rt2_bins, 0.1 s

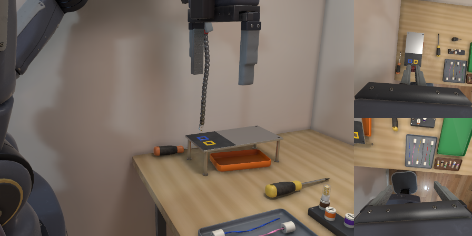R 409 -194 342, 0 0 -100, 0 -100 0, 110. L 627 139 406, 30 -5 -95, -16 -99 0, 11. Camera 106 -575 410, 49 82 -28, 86 -51 -1

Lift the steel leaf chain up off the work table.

0 128 128 128 128 128 128 0 128 128 128 128 128 128 255
